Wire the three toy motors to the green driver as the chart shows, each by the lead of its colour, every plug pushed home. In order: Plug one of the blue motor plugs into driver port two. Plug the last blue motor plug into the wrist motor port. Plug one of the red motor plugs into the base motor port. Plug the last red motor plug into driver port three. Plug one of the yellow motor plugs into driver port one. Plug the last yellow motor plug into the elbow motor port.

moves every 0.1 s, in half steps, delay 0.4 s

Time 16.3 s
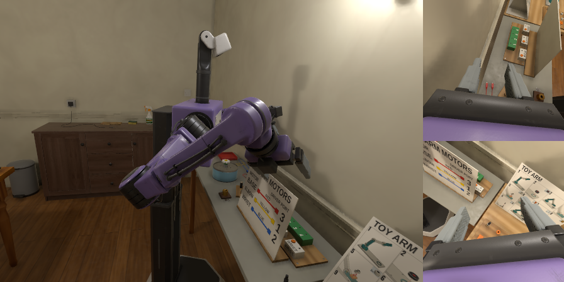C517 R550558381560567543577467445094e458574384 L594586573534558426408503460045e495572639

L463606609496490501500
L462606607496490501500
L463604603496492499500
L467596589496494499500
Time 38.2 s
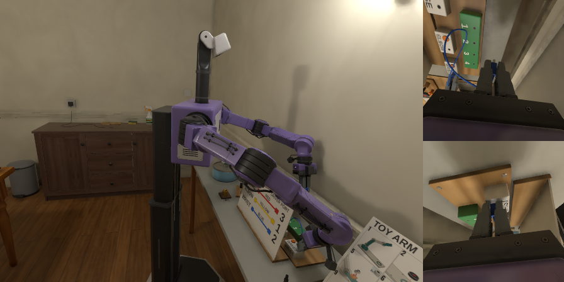C517 R594653428485582555403500474011e533560394 L614625484507596474597500525011e575572575

R500500502
R500498502
hold
hold
hold
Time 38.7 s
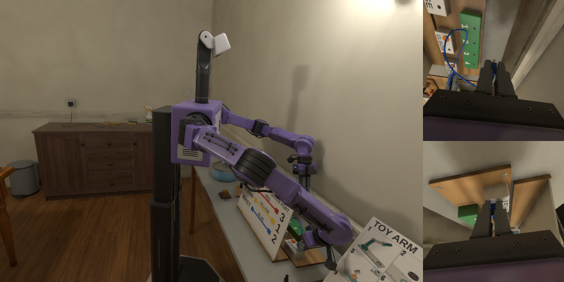C517 R594653428485582555403500474011e533560394 L615625484507596474597500525011e575572575

R500498502500500500510
hold
hold
hold
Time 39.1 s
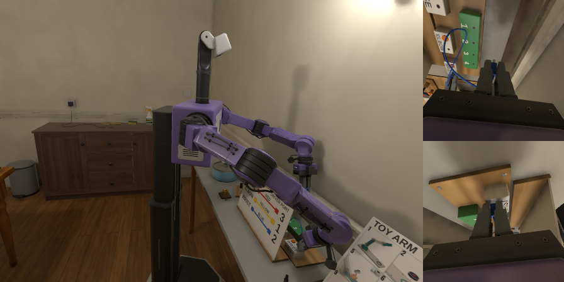C517 R594653428485583554403499474011e533559393 L615625484507596474597500525011e575572575

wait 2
R503486493 L484510487490500498500
R505468483 L468520474480500496500
R507444473500494498500 L456530463475500493500
R507426471498488498529 L452538461473500493500
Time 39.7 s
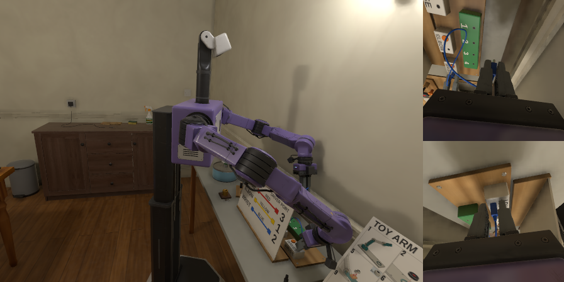C517 R594652428485583554403499474021e533559393 L615625484507596474597500525011e575572575

R507406473496476497500 L454546461473500493500
R508392477496466499500 L458556466475500493500
R507386485496456499500 L468558476479500494500
R505388495498452500500 L479554484e471550505
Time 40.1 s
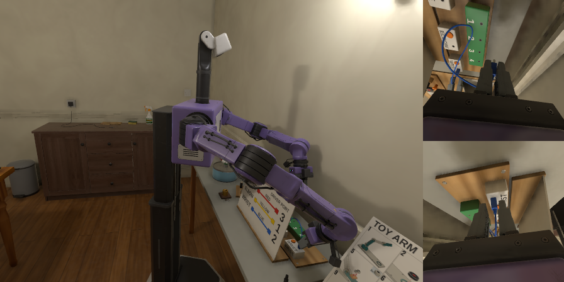C517 R595644425484583554404500472021e532555392 L609629479510592462597500525011e572579578

R502402500500452500500 L489546492492500499500e478536500
R502418502500458502500 L495538495
R500448502500474502500 L498526500
hold
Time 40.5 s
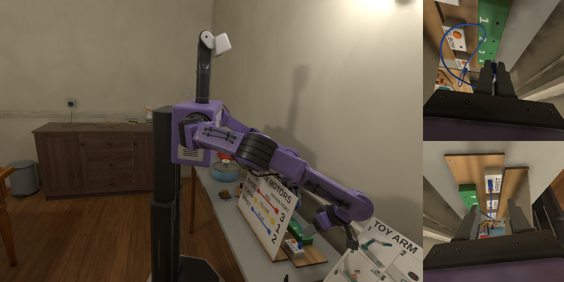C517 R596628421475584548411500454050e532548392 L603638474513586451597500525011e568586580

hold
R500498500502498500500
L500500500
hold
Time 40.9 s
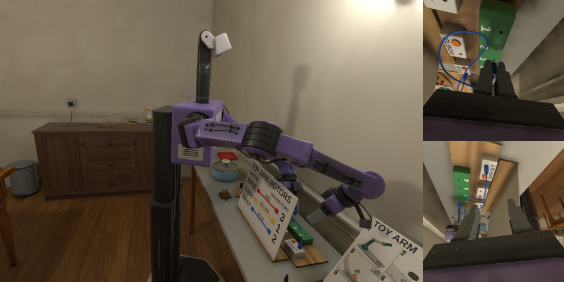C517 R596615422465584541423500436050e536541396 L602644474513585449597501525011e565592580

hold
L502512500
L502522500498500500500
L502528500
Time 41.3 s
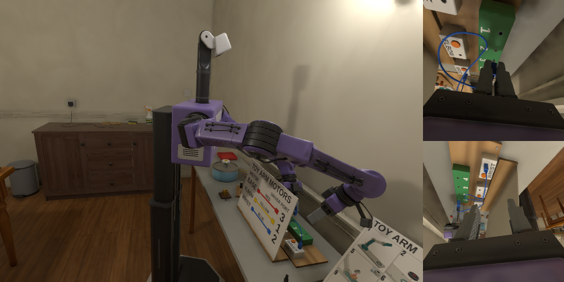C517 R596615422465584542424501435050e536541397 L602644474513585450597500525011e565592580

L500524500498500498500
L500518500498500498500
L500512500
L500510500
L500510500
